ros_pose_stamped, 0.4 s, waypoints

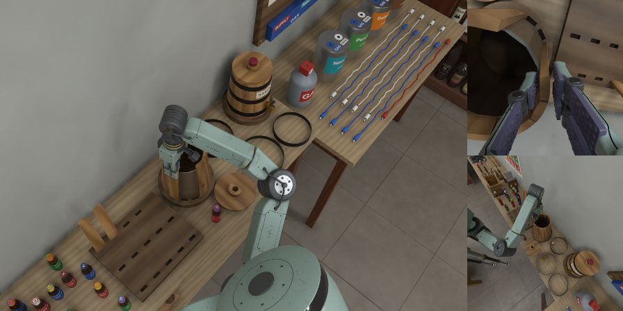R 680 72 189, -5 7 -100, -68 72 8, 19. Base. Camera -23 193 1496, 46 -21 -86, -33 -94 6
pose: {position: {x: 0.6798, y: 0.0719, z: 0.1887}, orientation: {x: 0.369, y: -0.929, z: -0.041, w: 0.012}}
gripper: {position: 0.0191}
base: {forward: 0.0000, left: 0.0000, turn_left: 0.000}

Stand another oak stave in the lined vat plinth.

pose: {position: {x: 0.6792, y: 0.0712, z: 0.1937}, orientation: {x: 0.369, y: -0.929, z: -0.040, w: 0.011}}
gripper: {position: 0.0267}
base: {forward: 0.0000, left: -0.0002, turn_left: 0.000}
